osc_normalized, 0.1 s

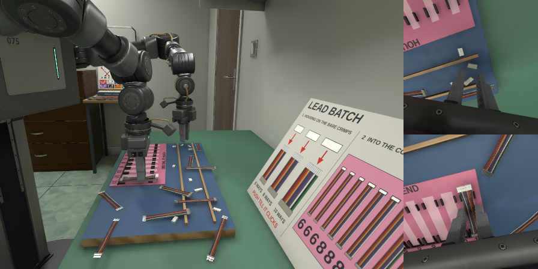R 484 -73 44, 1 0 -100, 30 -95 0, 17. L 525 251 57, 1 0 -100, 23 97 0, 21. Camera 750 -638 339, -16 95 -28, 98 18 2

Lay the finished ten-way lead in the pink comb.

[0.002, -0.003, -0.011, 0.000, 0.000, 0.000, 1.00, -0.006, 0.003, -0.035, 0.000, 0.000, 0.000, 0.62]
